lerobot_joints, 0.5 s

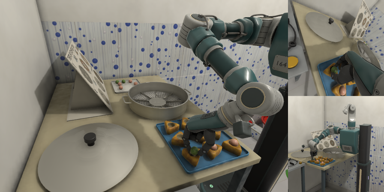R joints 92 3 -112 92 -110 99 -35, 507 53 844, 0 0 -100, 57 -82 0, 8, tips 15 30 124, 15 64 125, 7 43 69, -10 41 61, -22 40 55. Torso joints 653. Base. Camera 787 320 1194, -34 -83 -45, -93 37 3
{"j1.pos": 91.9, "j2.pos": 3.4, "j3.pos": -111.5, "j4.pos": 91.8, "j5.pos": -110.4, "j6.pos": 98.9, "j7.pos": -34.7, "grip.pos": 8, "thumb_x.pos": 15.0, "thumb_y.pos": 30.4, "thumb_z.pos": 124.0, "index_x.pos": 15.2, "index_y.pos": 63.7, "index_z.pos": 125.0, "middle_x.pos": 6.6, "middle_y.pos": 43.4, "middle_z.pos": 68.8, "ring_x.pos": -9.6, "ring_y.pos": 41.4, "ring_z.pos": 60.6, "little_x.pos": -21.6, "little_y.pos": 39.7, "little_z.pos": 55.1, "t1.pos": 652.7, "forward.pos": 0.0, "left.pos": 0.0, "turn_left.pos": 0.0}

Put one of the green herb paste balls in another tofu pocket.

{"j1.pos": 92.1, "j2.pos": 3.5, "j3.pos": -111.3, "j4.pos": 92.1, "j5.pos": -110.2, "j6.pos": 99.1, "j7.pos": -34.7, "grip.pos": 10, "thumb_x.pos": 15.0, "thumb_y.pos": 29.4, "thumb_z.pos": 124.0, "index_x.pos": 15.2, "index_y.pos": 64.7, "index_z.pos": 125.0, "middle_x.pos": 6.6, "middle_y.pos": 43.5, "middle_z.pos": 69.5, "ring_x.pos": -10.0, "ring_y.pos": 41.0, "ring_z.pos": 60.7, "little_x.pos": -21.2, "little_y.pos": 39.4, "little_z.pos": 55.7, "t1.pos": 652.7, "forward.pos": 0.0, "left.pos": 0.2, "turn_left.pos": 0.0}
